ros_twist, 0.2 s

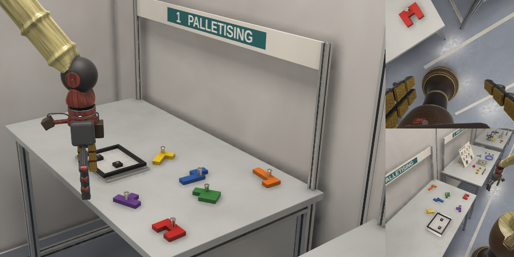R 471 -158 253, 0 0 -100, 0 -100 0, 132. Base. Camera 550 -1369 888, 14 92 -38, 99 -14 1

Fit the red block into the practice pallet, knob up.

twist: {linear: {x: 0.003, y: -0.002, z: -0.001}, angular: {x: 0.00, y: 0.00, z: 0.00}}
gripper: {position: 0.132}
cmd_vel: {linear: {x: 0.091, y: 0.007}, angular: {z: 0.00}}
